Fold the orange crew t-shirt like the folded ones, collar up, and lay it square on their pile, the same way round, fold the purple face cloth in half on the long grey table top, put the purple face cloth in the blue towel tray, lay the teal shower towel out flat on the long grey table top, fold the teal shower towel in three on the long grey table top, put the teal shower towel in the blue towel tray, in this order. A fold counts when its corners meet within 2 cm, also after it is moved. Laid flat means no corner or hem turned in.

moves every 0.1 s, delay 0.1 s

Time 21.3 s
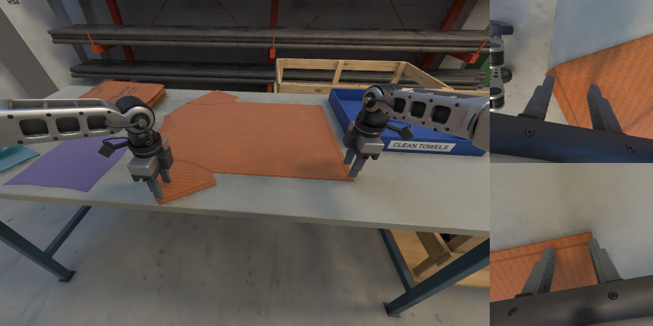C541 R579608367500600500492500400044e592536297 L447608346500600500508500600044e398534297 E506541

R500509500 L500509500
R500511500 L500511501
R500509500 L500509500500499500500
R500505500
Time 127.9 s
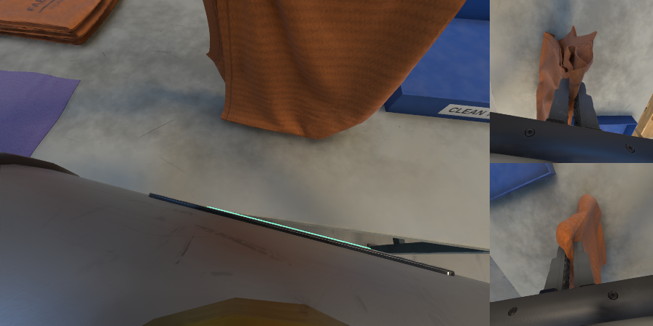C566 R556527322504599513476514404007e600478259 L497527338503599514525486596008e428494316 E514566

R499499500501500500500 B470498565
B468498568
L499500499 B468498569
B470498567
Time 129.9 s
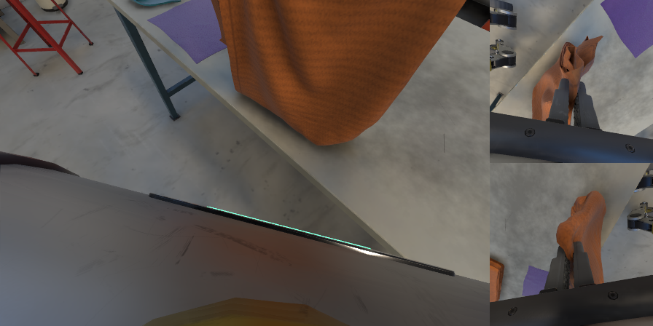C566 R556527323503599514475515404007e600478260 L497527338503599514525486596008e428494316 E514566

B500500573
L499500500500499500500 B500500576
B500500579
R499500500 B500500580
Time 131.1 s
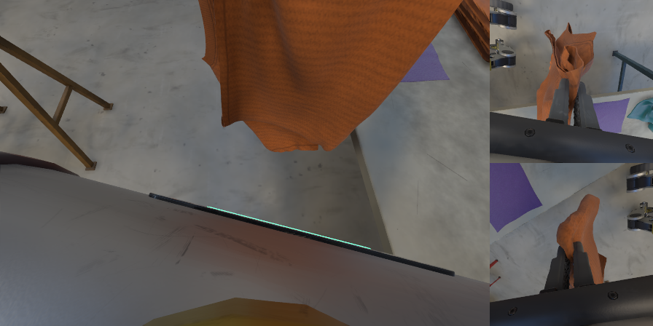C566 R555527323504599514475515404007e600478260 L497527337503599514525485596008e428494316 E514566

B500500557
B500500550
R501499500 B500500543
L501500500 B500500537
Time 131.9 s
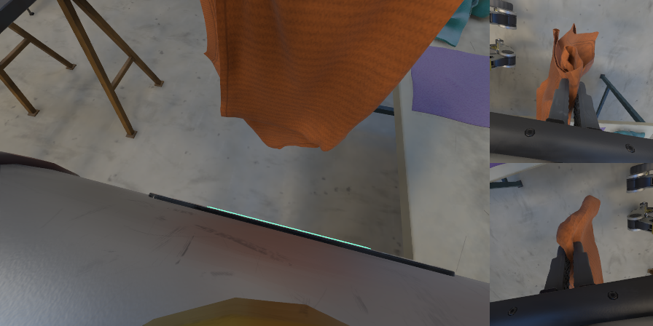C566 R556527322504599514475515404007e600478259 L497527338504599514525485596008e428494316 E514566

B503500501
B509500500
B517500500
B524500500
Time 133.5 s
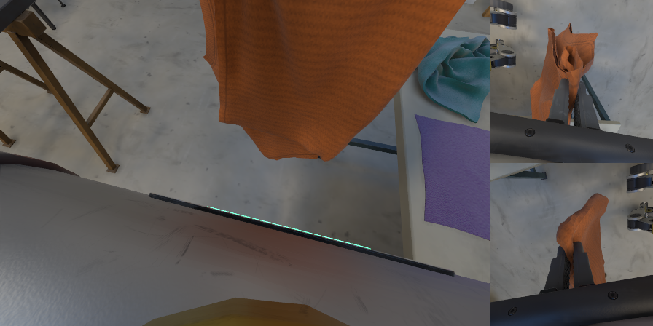C566 R556527322503599514475515404007e600478259 L497527337503599514525485596008e428494316 E514566

B570500500
B569500499
B568500499
B565500499
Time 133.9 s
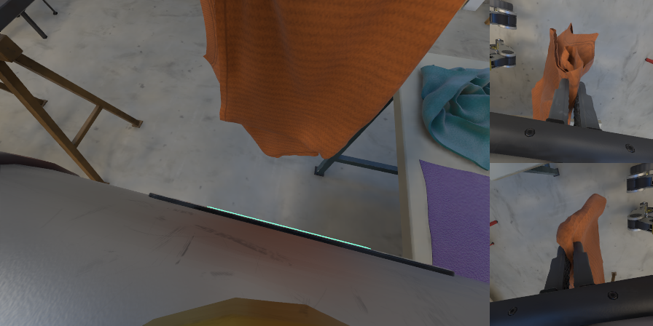C566 R556527322503599514475515404007e600478259 L497527337503599514525486596008e428494316 E514566

B562500500
R500499499 B559500500
B555500500
B551500499
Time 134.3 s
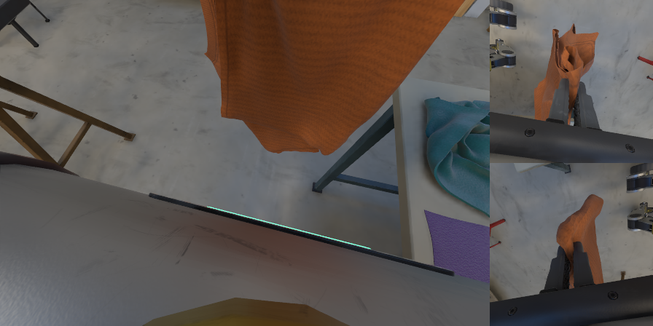C566 R556527322503599514475515404007e600478259 L497527337503599514525486596008e428494316 E514566

B546500499
B540500500
B533500500
B527500500
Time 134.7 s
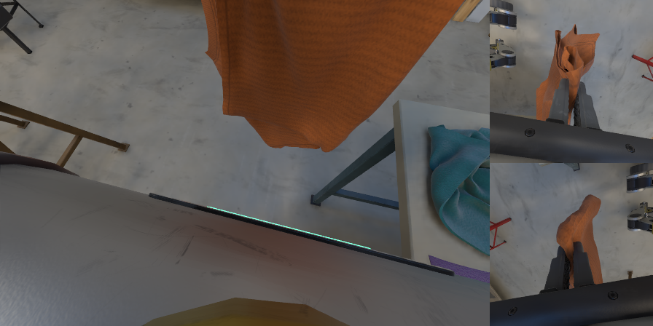C566 R556527322503599514475514404007e600478259 L497527337503599514525486596008e428494316 E514566

L500499499 B520500500
B514500500
B507500500
B502500498
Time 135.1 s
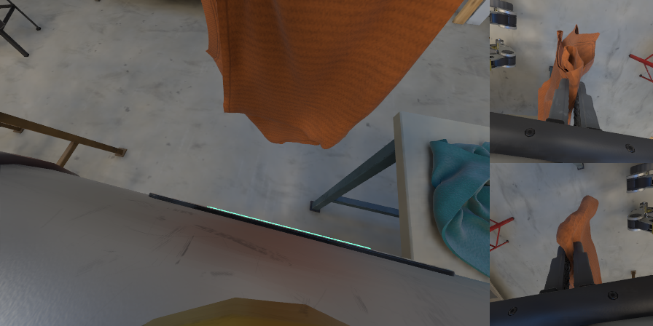C566 R556527322503599514475515404007e600478259 L497527338503599514525486596008e428494316 E514566

B501500493
B502500487
B504500481
B506500475
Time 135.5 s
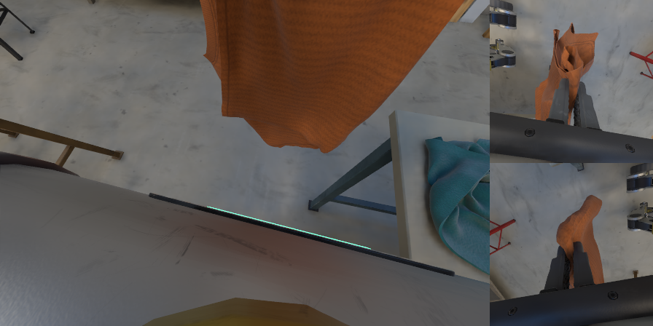C566 R556527322504599514475515404007e600478259 L497527338504599514525485596008e428494316 E514566

B508500468
R501500500 L501500500 B509500462
B510500457
B511499451
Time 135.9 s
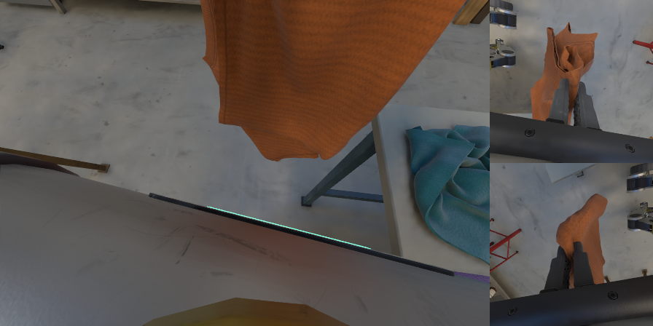C566 R556527322503599514475515404007e600478259 L498527337503599514525486596008e428494316 E514566

B513499446
B514499442
R501500500 L501500500500501500500 B514499437
B515499433
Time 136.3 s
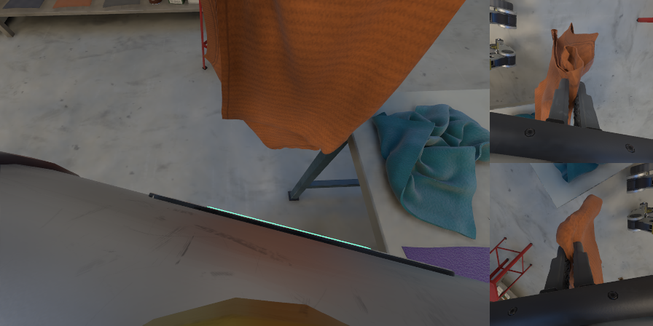C566 R556527322503599514476515404007e601478259 L498527337504599514525486596008e429494316 E514566

B516499430
B516499427
R500500500500501500500 B517499423
B518499421
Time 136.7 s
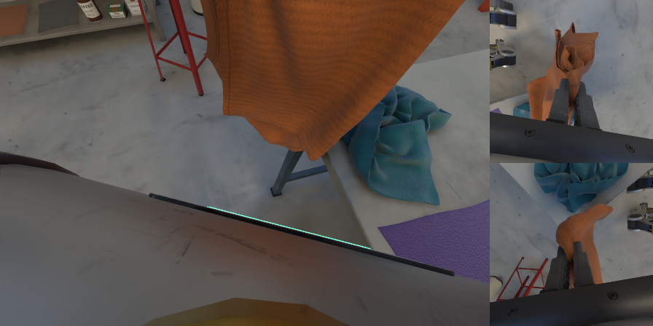C566 R556527322503599514475515404007e601478259 L498527337504599514525486596008e429494317 E514566

B518499420
B518499419
B519498417
B519498417
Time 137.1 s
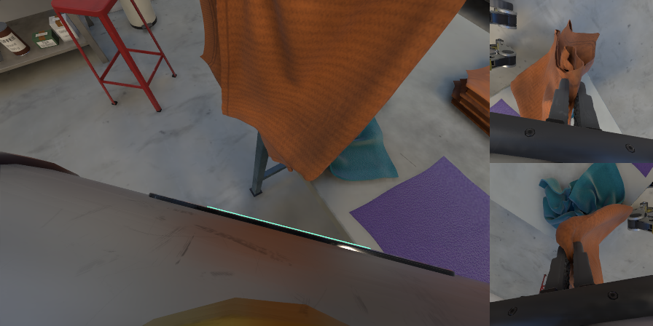C566 R556527322503599514475515404007e601478259 L498527337504599514525486596008e429494317 E514566

B519499418
B518499418
B518499419
B518498421
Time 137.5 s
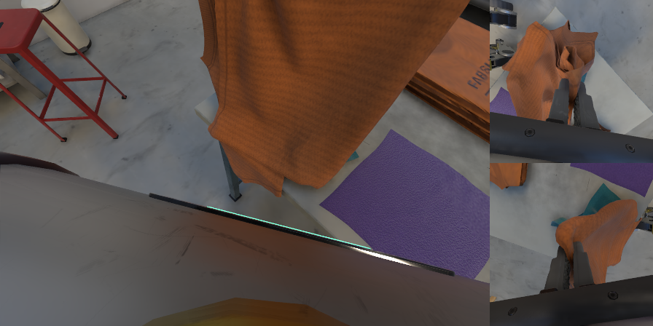C566 R556527322503599514475515404007e601478259 L498527337504599514525486596008e429494317 E514566

B518498424
B517499426
B516499429
B515499433
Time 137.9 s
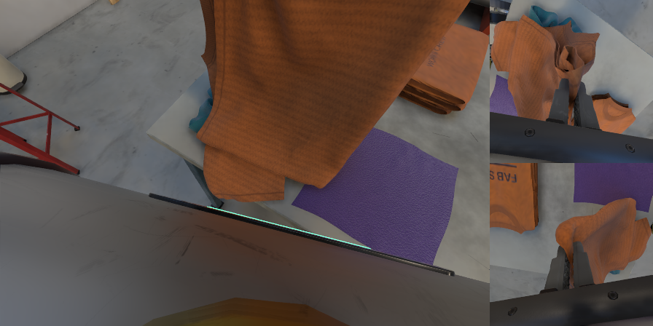C566 R556527322503599514475515404007e601478259 L498527337503599514525486596008e429494316 E514566

B514499437
B513500441
B512500445
L499499500 B511499451
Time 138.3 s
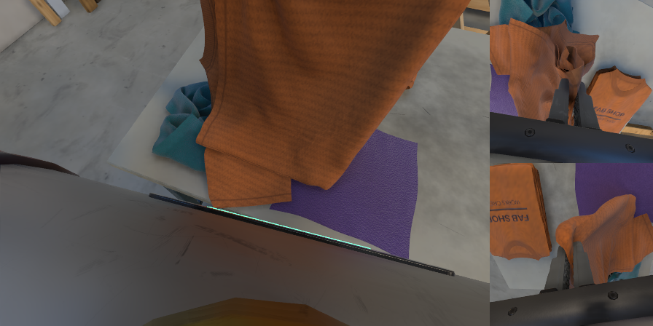C566 R556527322503599514475515404007e601478259 L498527337503599514525486596008e429494316 E514566

B510499456
B509500462
L499500500 B508500467
B506500474
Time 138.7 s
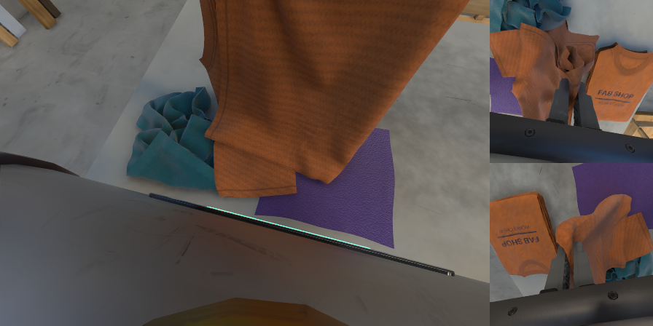C566 R556527322503599514475515404007e601478259 L498527338504599514525486596008e428494316 E514566

R499500500 B504500480
B503500486
B502500492
L499500500
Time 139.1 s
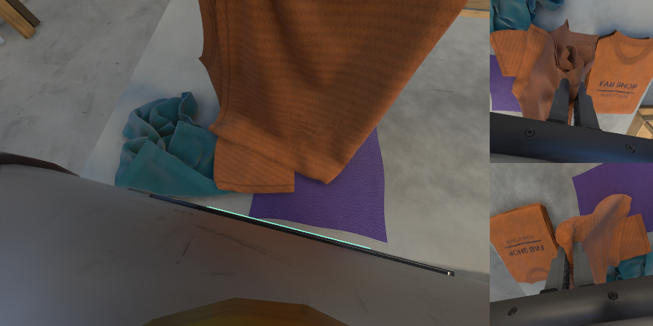C566 R556527322503599514475515404007e600478259 L498527338504599514525486596008e428494316 E514566

hold
hold
hold
hold
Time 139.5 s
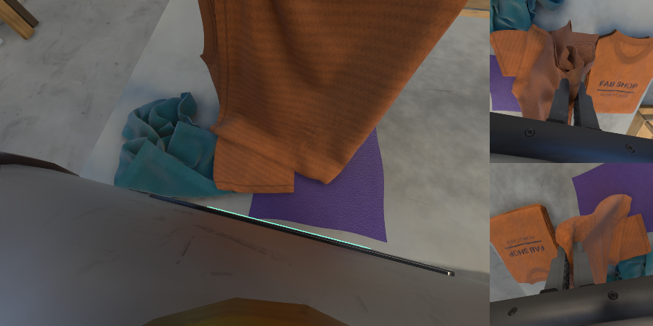C566 R556527322503599514475515404007e600478259 L497527338504599514525485596008e428494316 E514566

hold
E490484
E473457
E456430
